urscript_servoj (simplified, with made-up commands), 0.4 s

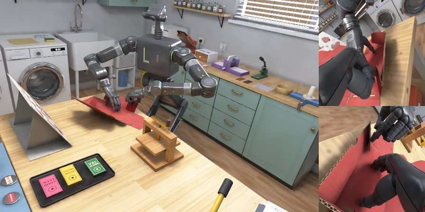R joints 66 35 -72 100 81 -59 -34, 458 -33 796, 11 1 -99, 2 100 2, 85, tips 15 -5 124, 21 96 125, 4 95 125, -12 97 122, -28 97 106. L joints 68 56 -82 120 82 -29 -16, 404 66 830, 11 -31 -94, -30 90 -33, 0, tips 21 -44 80, 17 -49 125, 6 -44 74, -10 -40 66, -22 -39 59. Torso joints 230. Base. Camera 1471 888 1522, -77 -44 -46, -53 84 10
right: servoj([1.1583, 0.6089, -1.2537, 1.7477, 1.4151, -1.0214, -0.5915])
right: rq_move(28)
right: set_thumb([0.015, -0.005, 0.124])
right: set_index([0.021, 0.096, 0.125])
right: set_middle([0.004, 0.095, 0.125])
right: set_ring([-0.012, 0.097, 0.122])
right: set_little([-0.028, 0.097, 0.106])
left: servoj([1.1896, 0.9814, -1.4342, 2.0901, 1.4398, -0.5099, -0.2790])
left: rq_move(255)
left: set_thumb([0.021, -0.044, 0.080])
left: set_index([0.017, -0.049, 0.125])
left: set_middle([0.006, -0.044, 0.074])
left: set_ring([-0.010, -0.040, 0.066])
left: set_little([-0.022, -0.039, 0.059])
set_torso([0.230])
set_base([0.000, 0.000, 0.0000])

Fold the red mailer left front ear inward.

right: servoj([1.1353, 0.6114, -1.2612, 1.7306, 1.4148, -1.0033, -0.6203])
right: rq_move(69)
right: set_thumb([0.015, -0.001, 0.125])
right: set_index([0.021, 0.095, 0.125])
right: set_little([-0.027, 0.097, 0.106])
left: servoj([1.2343, 1.0333, -1.3551, 2.1242, 1.3507, -0.5522, 0.0070])
left: set_index([0.017, -0.048, 0.125])
left: set_middle([0.006, -0.043, 0.075])
